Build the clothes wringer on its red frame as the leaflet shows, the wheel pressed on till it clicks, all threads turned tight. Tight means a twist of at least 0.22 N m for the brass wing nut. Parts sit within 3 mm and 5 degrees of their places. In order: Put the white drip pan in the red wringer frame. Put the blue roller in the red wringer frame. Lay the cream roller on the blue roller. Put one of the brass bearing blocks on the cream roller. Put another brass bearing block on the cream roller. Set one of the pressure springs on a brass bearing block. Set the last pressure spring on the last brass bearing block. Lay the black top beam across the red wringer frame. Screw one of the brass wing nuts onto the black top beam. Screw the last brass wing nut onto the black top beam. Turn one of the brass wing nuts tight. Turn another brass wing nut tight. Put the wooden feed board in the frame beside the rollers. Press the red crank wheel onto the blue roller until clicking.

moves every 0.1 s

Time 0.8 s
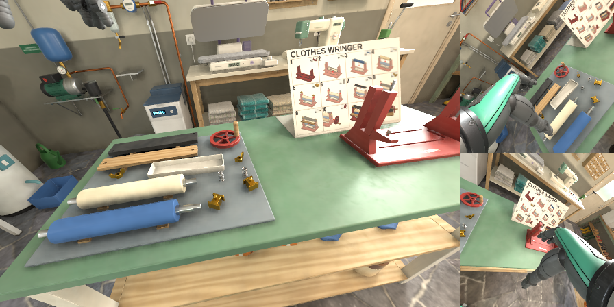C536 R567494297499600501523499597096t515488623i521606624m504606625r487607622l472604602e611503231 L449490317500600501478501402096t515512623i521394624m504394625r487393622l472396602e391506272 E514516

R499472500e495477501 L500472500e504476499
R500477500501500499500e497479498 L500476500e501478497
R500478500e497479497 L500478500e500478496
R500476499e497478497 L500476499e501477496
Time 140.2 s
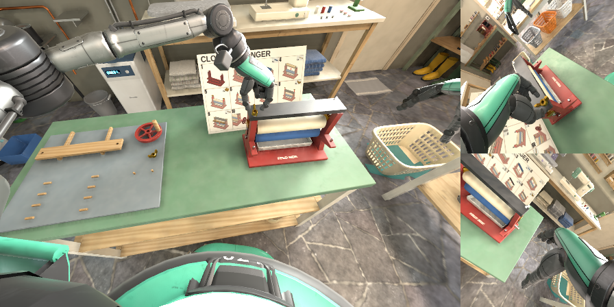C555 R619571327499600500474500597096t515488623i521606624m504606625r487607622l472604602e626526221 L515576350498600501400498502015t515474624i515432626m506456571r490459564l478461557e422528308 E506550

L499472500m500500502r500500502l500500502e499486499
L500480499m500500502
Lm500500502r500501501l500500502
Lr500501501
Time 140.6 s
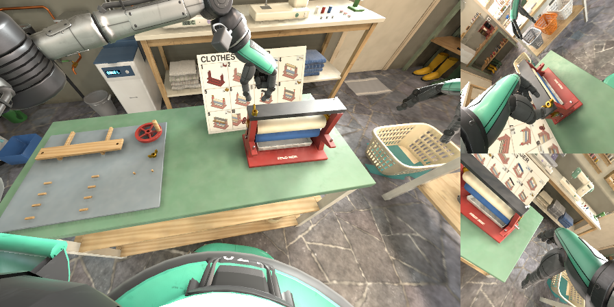C555 R619571327499600500474500597096t515488623i521606624m504606625r487607622l472604602e626526221 L515570350498600501400498502014t515474624i515432626m506456574r490459566l478461559e422524308 E506550

Lm500500501
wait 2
Ll501500500 B502493500
B504481501
L502500501 B508467501
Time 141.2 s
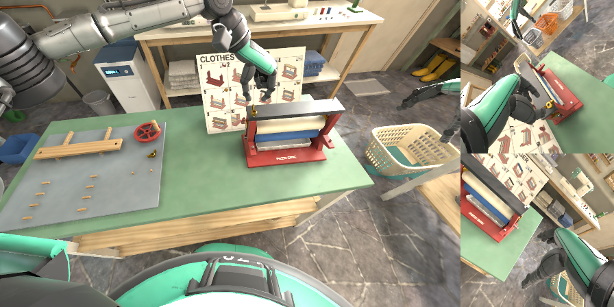C555 R619570327500600500474500597096t515488623i521606624m504606625r487607622l472604602e629526221 L516570350499600501400499502014t515474624i515432626m506456574r490460566l479461559e424524308 E506550

B510456502
B513447502
L503500500500500500500 B514441502
B515440502
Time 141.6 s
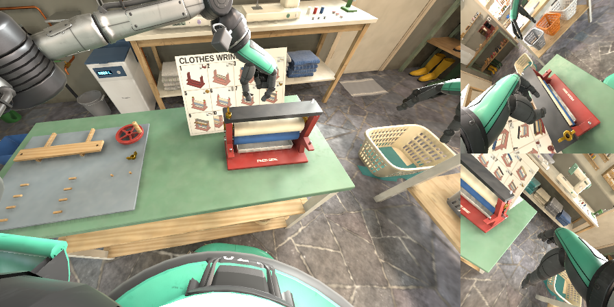C555 R619571327499600500475500597096t515488623i521606624m504606625r487607622l472604602e626526221 L515570350498600501400498502014t515474624i515432626m506456574r490460566l479461559e422525308 E506550

B514442502
B512447502
B510455502
B508467502
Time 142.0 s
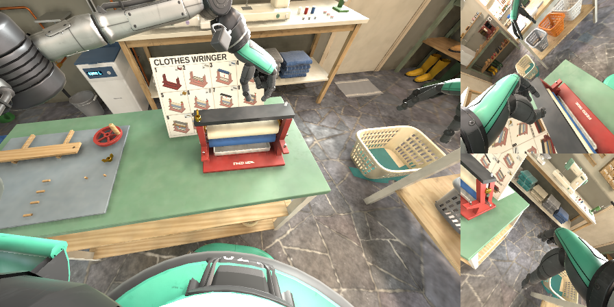C555 R619571327499600500474500597096t515488623i521606624m504606625r487607622l472604602e625526221 L515570350498600501400498502014t515474624i515432626m506456574r490460566l479461559e421525308 E506550

B505481501
hold
hold
hold
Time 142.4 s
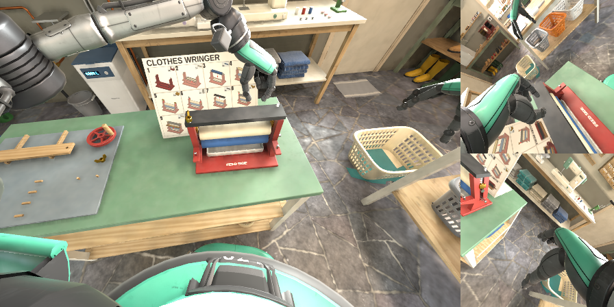C555 R619571327499600500474500597096t515488623i521606624m504606625r487607622l472604602e626526221 L515570350499600501400499502014t515474624i515432626m506456574r490460566l479461559e422525308 E506550

hold
hold
hold
hold
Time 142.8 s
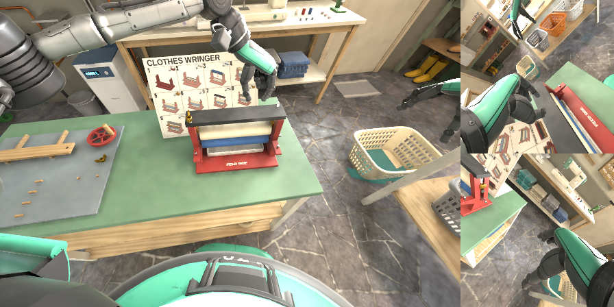C555 R619571327499600500474500597096t515488623i521606624m504606625r487607622l472604602e626526221 L515570350499600501400499502014t515474624i515432626m506456574r490460566l479461559e421525308 E506550

hold
L491494499500497500500t500502500i500499500
L482490499500494500500
L466493501500489500500i500499500
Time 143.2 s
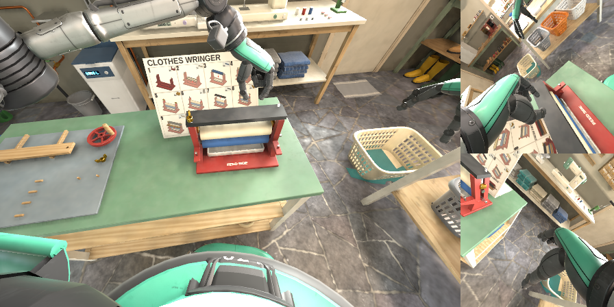C555 R619571327499600500474500597096t515488623i521606624m504606625r487607622l472604602e626526221 L512568350499600501400499498016t515475624i515431626m506456574r490460566l479461559e418524307 E506550

L451501503500484500500
L441509507500479500500e452498474
L437513509500475500500
L438515512499472500500
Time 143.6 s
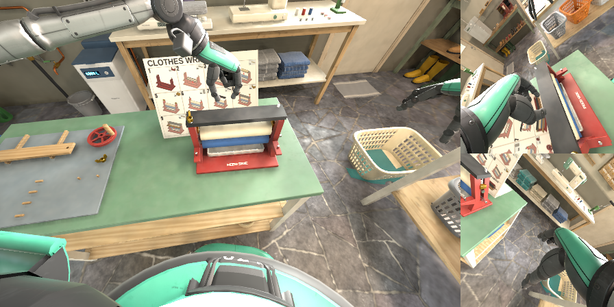C555 R619571327499600500474500597096t515488623i521606624m504606625r487607622l472604602e627526221 L491570352499600501404499471017t515476624i515431626m506456574r490460566l479461559e401524297 E506550

L439517513499470500500
L440519514500468500500
L440519513500467500500
L440520510500465501500
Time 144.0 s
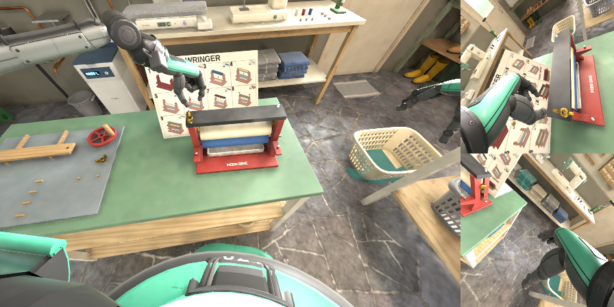C555 R619571327499600500474500597096t515488623i521606624m504606625r487607622l472604602e626526221 L466578357499600500426499433017t515476624i515431626m506456574r490460566l479461559e386526284 E506550

L440520507500464501500e479502471
L440521503500464500500
L440520499500464500500
L440521494500464501500
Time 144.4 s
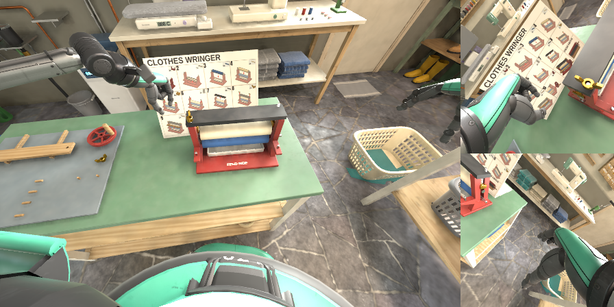C555 R619571327499600500474500597096t515488623i521606624m504606625r487607622l472604602e626526221 L442586358500600499467499406017t515476624i515431626m506456574r490460566l479461559e378528272 E506550

L440521490500464501500
L440522486500465501500
L441521483500466501500
L443521481500468501500
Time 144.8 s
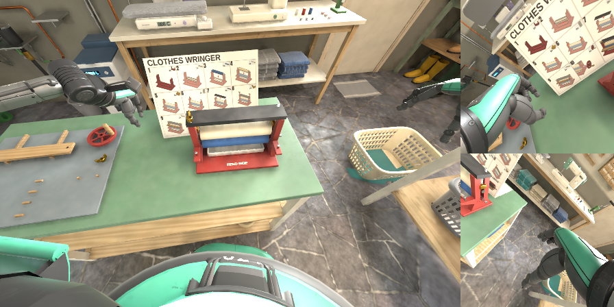C555 R619571327499600500474500597096t515488623i521606624m504606625r487607622l472604602e627526221 L418594353499600500515500401017t515476624i515431626m506456574r490460566l479461559e373530260 E506550

L444521480500470501500
L445523480500472500500
L446524480500473500500
L446526482500475500500
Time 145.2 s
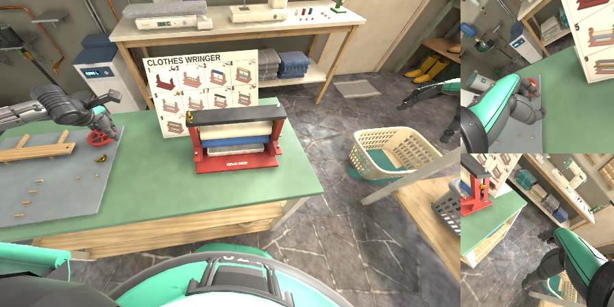C555 R619571327499600500474500597096t515488623i521606624m504606625r487607622l472604602e626526221 L395603345499600500552500415017t515476624i515431626m506456574r490460566l479461559e371531250 E506550

L447527484499477501500
L453528487499481501500
L461527491500485501500
L474523496500490500500
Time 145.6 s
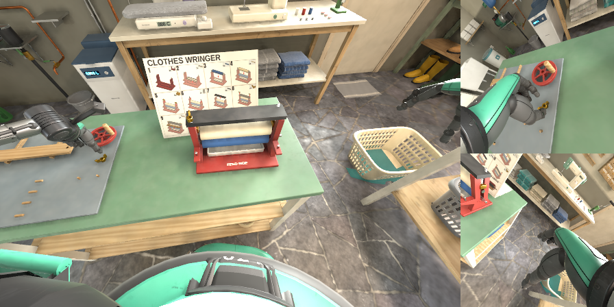C555 R619571327499600500474500597096t515488623i521606624m504606625r487607622l472604602e627526221 L376614339499600499573500432017t515476624i515431626m506456574r490460566l479461559e371531248 E506550

L485518498500493500500
L494510499
hold
hold
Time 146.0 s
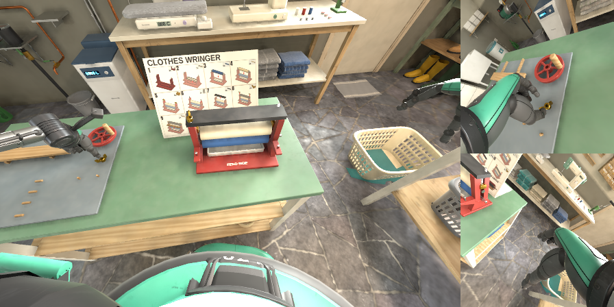C555 R619571327499600500474500597096t515488623i521606624m504606625r487607622l472604602e626526221 L372619338499600499577500437017t515476624i515431626m506456574r490460566l479461559e371532250 E506550

L500499500
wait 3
L501499501
hold
L501500500
hold
hold
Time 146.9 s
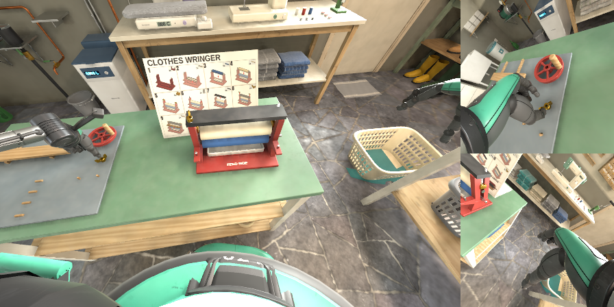C555 R619571327499600500474500597096t515488623i521606624m504606625r487607622l472604602e626526221 L373619339499600499577500436017t515476624i515431626m506456574r490460566l479461559e371532250 E506550

hold
L499506499
L498512498
L498518498
L498518498
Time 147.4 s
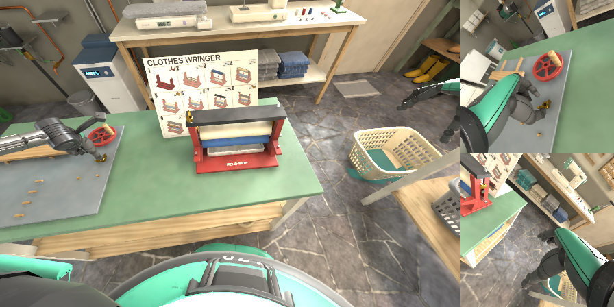C555 R619571327499600500474500597096t515488623i521606624m504606625r487607622l472604602e626526221 L372623338499600499577500436017t515476624i515431626m506456574r490460566l479461559e371532251 E506550

L499517499
L500513500t500497500i500504500
L500508499t500495500i500506500
L499504499i500506500
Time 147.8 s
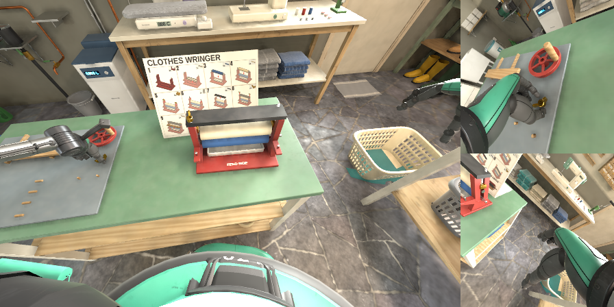C555 R619571327499600500474500597096t515488623i521606624m504606625r487607622l472604602e627526221 L372629338499600499577500436013t515473624i515434626m506456574r490460566l479461559e372533253 E506550

L500501500t499496500i500506500
Lt500496500i501506500
Lt500496500i501506500
Lt500496500
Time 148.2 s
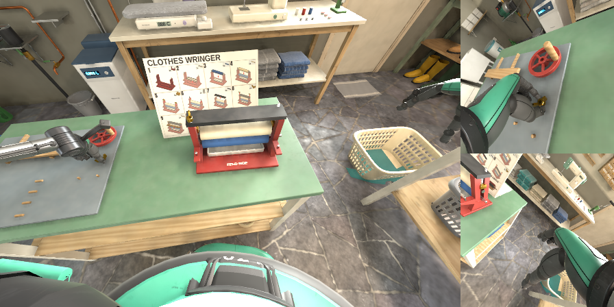C555 R619571327499600500474500597096t515488623i521606624m504606625r487607622l472604602e626526221 L372629338499600499577500436006t515469625i516440626m506456574r490460566l479461559e372533254 E506550

Lt500496499i500506498
Lt501490497i502511496m500500497r500500497l500500498
Lt501488496i502513495
Lt501492498i501507498m500500497l501500497
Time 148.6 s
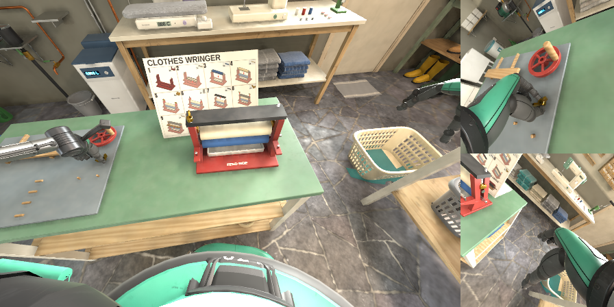C555 R619571327499600500474500597096t515488623i521606624m504606625r487607622l472604602e627526221 L372629338499600499577500436004t515468624i516442625m506456572r490460564l479461558e372533254 E506550

Lt501494498i501505498m500500497r500500497
L501493501i501505498m500500497l501500498
L503480502500501500500m500500497r500500497l500500498
L508467504500502500500m500500497r500500497
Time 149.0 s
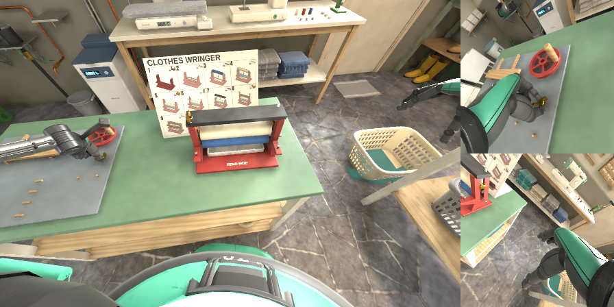C555 R619571327499600500474500597096t515488623i521606624m504606625r487607622l472604602e627526221 L372626338499600499577500436005t515468624i516441625m506456569r491460561l479461555e372533252 E506550

L516459504500502500500
L528458507500503500500i501507498m500500497r499499498l500499499
L540460511500504501500t501492498i501508498l500499498
L550465515500504500500t501491498i501509497m500499497r499499498
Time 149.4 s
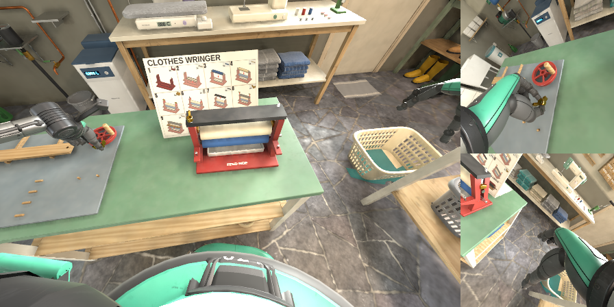C555 R619571327499600500474500597096t515488623i521606624m504606625r487607622l472604602e627526221 L382610341498600500574501433005t515468624i516441625m506456565r490459559l479460553e371531251 E506550

L555471518499504499500t501489497i501511496r500499498l500499498
L556475520499505499500t501488497i502512496
L558477522500506500500t501486496i502513496m500500499r500499499l500499499
L559479523500506500500t501491497i502508497r500499499l500499499e516499542
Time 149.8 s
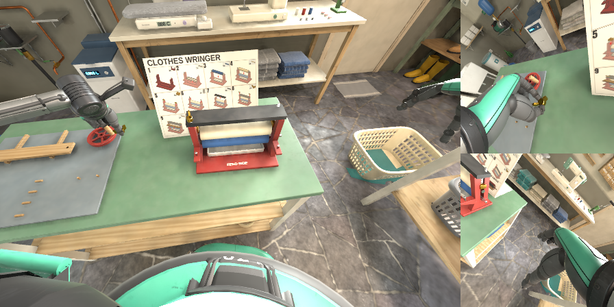C555 R619571327499600500474500597096t515488623i521606624m504606625r487607622l472604602e627526221 L405599349499600500570500428004t515468624i516442625m506455563r490458557l478459552e374532263 E506550

L560480523500507500500t501493498i501507498e520497544
L560480522500507500500t501492498i502509497r500499499e523497543
L561482521500507500500t501490497i501510496e527497543
L562482519500507499500t501494499i501506498
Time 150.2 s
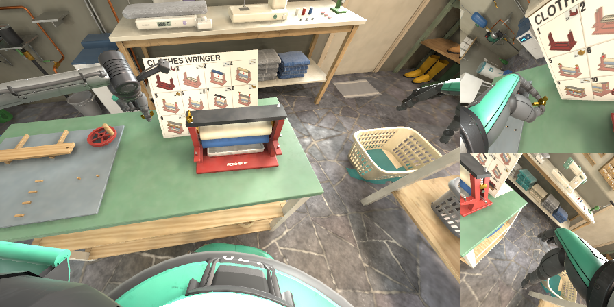C555 R619571327499600500474500597096t515488623i521606624m504606625r487607622l472604602e626526221 L429592358499600500563500422004t515468624i516442625m507455563r490457556l478458551e384531280 E506550

L562482516500508500500t500495499m500500501r500500501l501500501
L563482512500508500500t501494498
L564483509500508500500
L564484505500508499500e537494529
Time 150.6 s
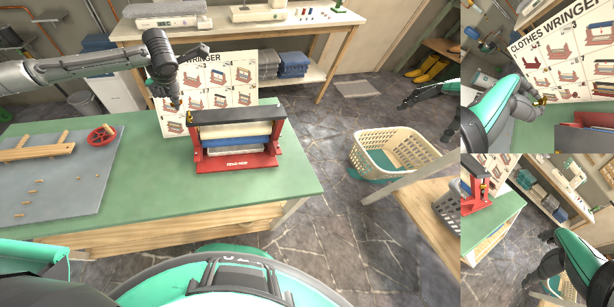C555 R619571327499600500474500597096t515488623i521606624m504606625r487607622l472604602e626526221 L454585364499600499554500416005t515468624i516442625m507455564r490457557l479458552e397530295 E506550

L564484502501508499500t501492498i501508498e540492527
L564484498501508500500t500494499i500506498e541492524
L565484495501508500500t500495499e544494522
L565484492500508500500m500501501r500500501l500501501e546494519
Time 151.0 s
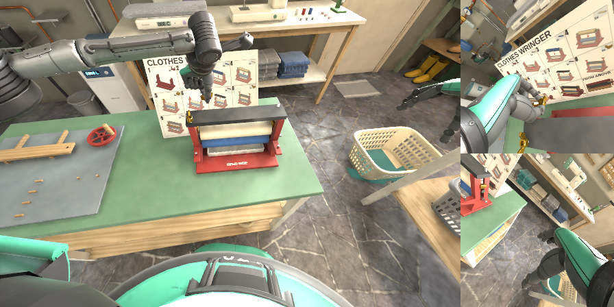C555 R619571327499600500474500597096t515488623i521606624m504606625r487607622l472604602e626526221 L480578364499600500545500410005t515469624i516442625m507455564r490457557l479458552e414527305 E506550

L565486491500508500500e548494516
L564486491500507500500t501493498i501507498e551495513
L565488492500507499500t501491498i501508498m500499499r499500499l500500499e551495509
L565489493500506499500t501493498i501507498l500499499e554494505
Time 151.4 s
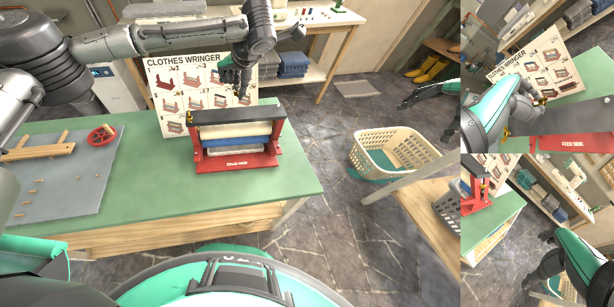C555 R619571327499600500475500597096t515488623i521606624m504606625r487607622l472604602e626526221 L507573361499600500535500406004t515468624i516442625m507456564r490458558l478459553e434525310 E506550

L565492496501505499500i501506498
L559496499501504500500i501508497
L549504501501504500500t501491498i502509497
L534510502t501490497i502510497r500499499
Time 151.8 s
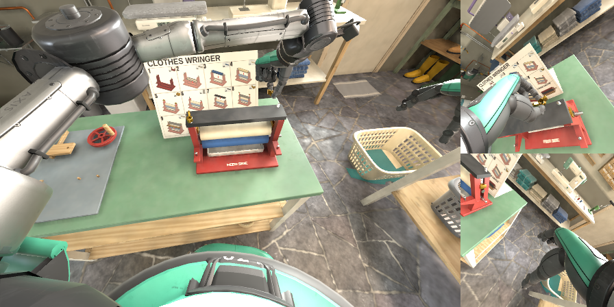C555 R619571327499600500475500597096t515488623i521606624m504606625r487607622l472604602e626526221 L530572360499600500529500404005t516468624i516442625m507455563r489458557l478458552e456525310 E506550

L518515502t501488496i502511496m500500499l500500499
L506514501t501487496i502513495
L500508501500501499500t501492498i501509497
L499502500t500496499i500505499l501500500
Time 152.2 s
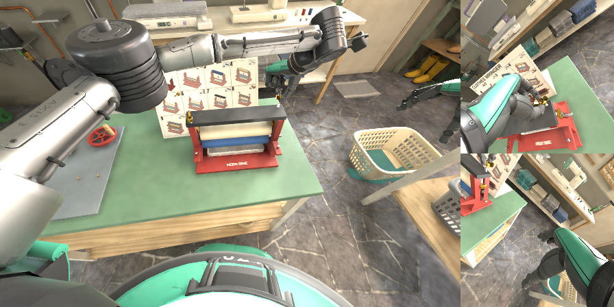C555 R619571327499600500474500597096t515488623i521606624m504606625r487607622l472604602e626526221 L535577360499600500528500404004t516468624i516442625m507455563r490457556l478458551e461528309 E506550

Lm500500501r500500501l501500501
Lm500501502r500501501
Li501506498l501501501
L498502499501500498500t500494499i501507498r500501501
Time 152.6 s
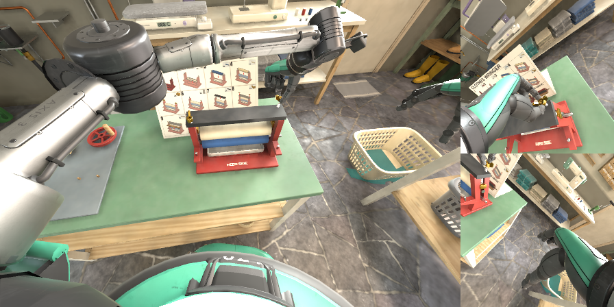C555 R619571327499600500474500597096t515488623i521606624m504606625r487607622l472604602e626526221 L535577360500600500528500404004t515468624i516441626m507456564r490458557l478459552e461528309 E506550

L497504498501501497500
L498506499
L499506500
L500507500e500500500
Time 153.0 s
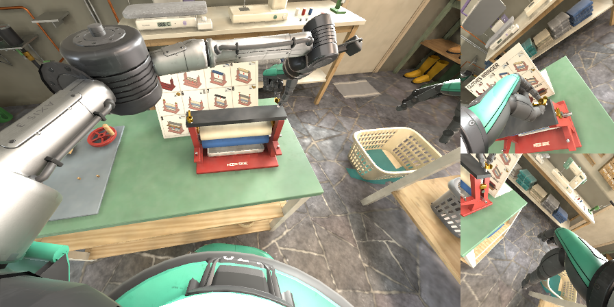C555 R619571327499600500474500597096t515488623i521606624m504606625r487607622l472604602e627526221 L535579360502600501527500404004t515468624i516442626m507456564r490458558l479459552e459529310 E506550

L500507499
hold
hold
Lt501493498i501508498
Lt501494498i501507498m500500501
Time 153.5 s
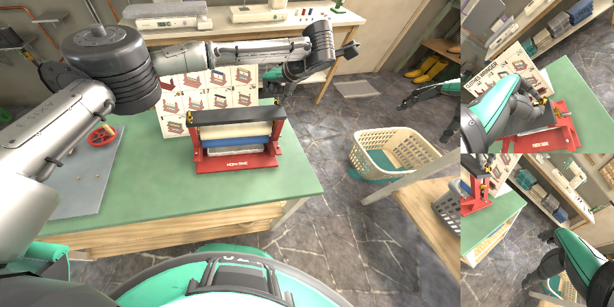C555 R619571327499600500474500597096t515488623i521606624m504606625r487607622l472604602e626526221 L535581360502600501527500404004t515468624i516441626m507456565r490458558l479459552e458529310 E506550

Ll500500501
hold
L500500500500508500500
L500500501500521500500
L500500502500535500500
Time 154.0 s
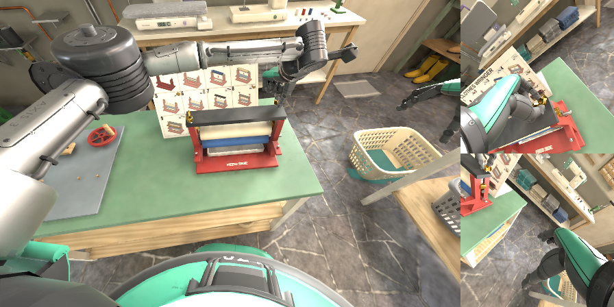C555 R619571327499600500474500597096t515488623i521606624m504606625r487607622l472604602e626526221 L535581360502600500509500400004t516468624i516441626m507456565r490458558l478459553e455529310 E506550

L501500502500546499500e462502504
L502501501499553499500
L502501501499556499500t500492498i501508497l501500499e468506500
L503500501500556499500m500500499e479505499
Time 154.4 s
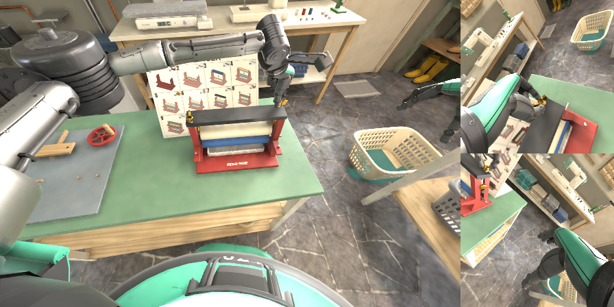C555 R619571327499600500474500597096t515488623i521606624m504606625r487607622l472604602e627526221 L535581361502600498441499420004t516468624i516441626m507456565r490458558l478459552e442530311 E506550

L503500500501553499500t500491498i502510497r500499499l500499499
L503500500501550499500t500490497i502511496m500499498l500499499
L502500500500549499500t501488497i502512496r500499498
L502500499500550499500t501486496i502514495
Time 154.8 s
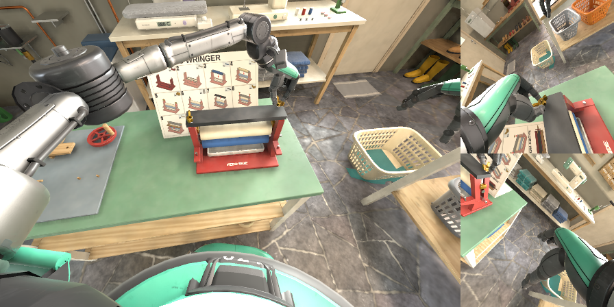C555 R619571327499600500475500597096t515488623i521606624m504606625r487607622l472604602e627526221 L536581361501600497403500476004t516468624i516442625m507455563r490457556l478458551e442535311 E506550

L502500499500547500500
L502500498500541500500
L502500498500528500500m500500499
hold
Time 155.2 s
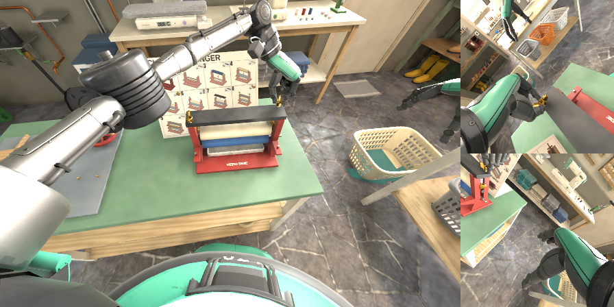C555 R619571327499600500475500597096t515488623i521606624m504606625r487607622l472604602e626526221 L536582361500600496403501524004t515468624i516443625m507455563r490457556l478458551e459536309 E506550

L500500499501504500500
hold
hold
L500499499t501491497i502509497
Lt500498499i500502499
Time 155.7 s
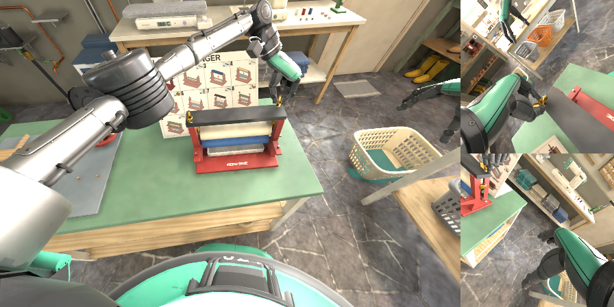C555 R619571327499600500474500597096t515488623i521606624m504606625r487607622l472604602e626526221 L536581361500600497403501525005t515469624i516442625m507455563r490457556l478458551e460536309 E506550

Lt500501500i500499500
Lt500501500i500498500
Lt501501500i500498500
Lt501502500i500498500
Lt500505500i499493500m500500502r500501502l500501501
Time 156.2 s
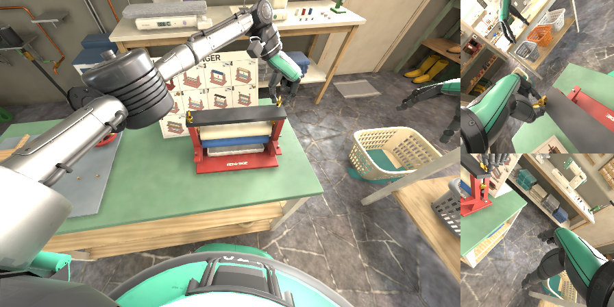C555 R619571327499600500474500597096t515488623i521606624m504606625r487607622l472604602e626526221 L536581361500600497403500525009t515471624i516440625m507455562r490457556l478458551e460536309 E506550

Lt500505500i499493500m500503504r500503503l500502504
Lt499503500m500500505r500502506l500501503
Lt500499500m500502505r500501504l501501505
Rm500499500 Lm499500507
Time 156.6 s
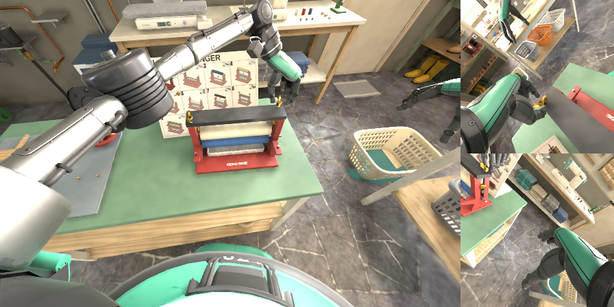C555 R619571327499600500474500597096t515488623i521606624m504606625r487607622l472604602e626526221 L536581361500600497403500525015t515475624i515433625m507456568r490460561l478460555e460536309 E506550

Ri498500500m500485500r500492501l500499501 Lr500500502l501501504
Ri496500500m500453485r500462496l502480507 Lm499499504r500500502
Ri495500500m501445465r502437471l505448498 Lr500500502
Rm502458453r502446450l507437471 Lm500500502r500500502l500500501
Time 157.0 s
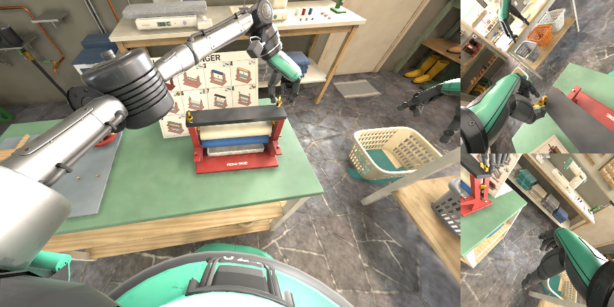C555 R619571327499600500475500597081t515488623i517606624m504562611r487567616l474581609e626526221 L536581361499600497403500525014t515474624i515432625m506457573r490460564l479461559e460536309 E506550

Ri498500500m502482464r502473451l505458452 Lm500500501r500500502
Rr501495472 Lr500500502
Rl500500482
hold
